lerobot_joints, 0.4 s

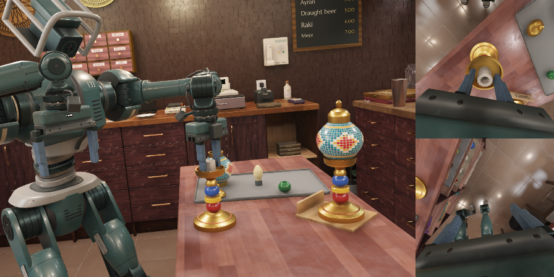R joints 100 51 -84 114 -78 100 -115, 402 -200 250, 0 0 -100, 0 -100 0, 110. L joints 93 33 -90 89 -88 92 -132, 506 145 172, 0 1 -100, 13 99 1, 41. Torso joints 385. Base. Camera 1161 -618 430, -64 75 -18, 77 64 -8
{"right_j1.pos": 100.2, "right_j2.pos": 50.9, "right_j3.pos": -83.6, "right_j4.pos": 114.0, "right_j5.pos": -78.1, "right_j6.pos": 100.3, "right_j7.pos": -115.5, "right_grip.pos": 100, "left_j1.pos": 92.8, "left_j2.pos": 32.7, "left_j3.pos": -90.5, "left_j4.pos": 88.6, "left_j5.pos": -87.9, "left_j6.pos": 91.6, "left_j7.pos": -131.8, "left_grip.pos": 37, "t1.pos": 385.0, "forward.pos": 0.0, "left.pos": 0.0, "turn_left.pos": 0.0}

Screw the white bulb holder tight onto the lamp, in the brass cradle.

{"right_j1.pos": 100.2, "right_j2.pos": 50.9, "right_j3.pos": -83.6, "right_j4.pos": 114.0, "right_j5.pos": -78.1, "right_j6.pos": 100.3, "right_j7.pos": -115.5, "right_grip.pos": 100, "left_j1.pos": 93.5, "left_j2.pos": 32.7, "left_j3.pos": -91.5, "left_j4.pos": 88.4, "left_j5.pos": -87.1, "left_j6.pos": 91.0, "left_j7.pos": -82.2, "left_grip.pos": 37, "t1.pos": 384.9, "forward.pos": 0.0, "left.pos": -0.1, "turn_left.pos": 0.0}
